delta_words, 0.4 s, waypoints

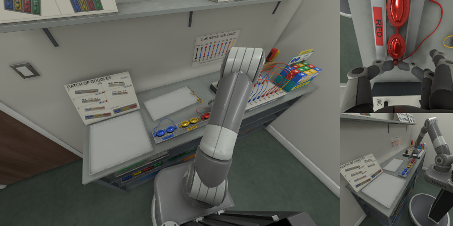R 386 721 604, -2 100 6, -40 -7 91, 7, tips 0 -18 158, 30 94 176, 0 13 160, -30 94 176. Base. Camera 1591, 0 78 62, 100 0 0

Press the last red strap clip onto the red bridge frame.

R down 3 open 2t500498500i500500500m500501500r500501500 B500500500
